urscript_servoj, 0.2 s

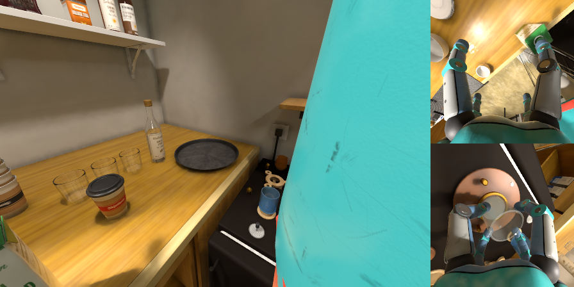R joints -46 -3 48 116 58 -91 -57, 10 -447 65, 30 30 -90, 95 -6 30, 55, tips 0 -35 123, 35 0 123, 0 34 123, -34 0 123. L joints 91 38 -66 86 -84 99 -23, 477 103 428, 0 0 -100, 0 -100 0, 126, tips 0 73 123, 73 0 123, 0 -73 123, -73 0 123. Torso joints 667. Base. Head -58 25. Camera 125 -78 444, 48 -77 -42, -85 -53 0
servoj([-0.8080, -0.0485, 0.8337, 2.0172, 1.0123, -1.5899, -0.9901]) # right
rq_move(143) # right
set_thumb([0.000, -0.035, 0.123]) # right
set_index([0.035, 0.000, 0.123]) # right
set_middle([0.000, 0.034, 0.123]) # right
set_ring([-0.034, 0.000, 0.123]) # right
servoj([1.5857, 0.6654, -1.1522, 1.5048, -1.4589, 1.7200, -0.3956]) # left
rq_move(0) # left
set_thumb([0.000, 0.073, 0.123]) # left
set_index([0.073, 0.000, 0.123]) # left
set_middle([0.000, -0.073, 0.123]) # left
set_ring([-0.073, 0.000, 0.123]) # left
set_torso([0.667])
set_base([0.000, 0.000, 0.0000])
set_head([-1.0099, 0.4362])

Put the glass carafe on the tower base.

servoj([-0.8056, -0.0511, 0.8288, 2.0060, 1.0065, -1.5805, -0.9982]) # right
rq_move(173) # right
set_thumb([0.000, -0.028, 0.121]) # right
set_index([0.018, 0.006, 0.118]) # right
set_middle([-0.001, 0.016, 0.118]) # right
set_ring([-0.017, 0.005, 0.118]) # right
set_base([0.000, 0.000, -0.0001])
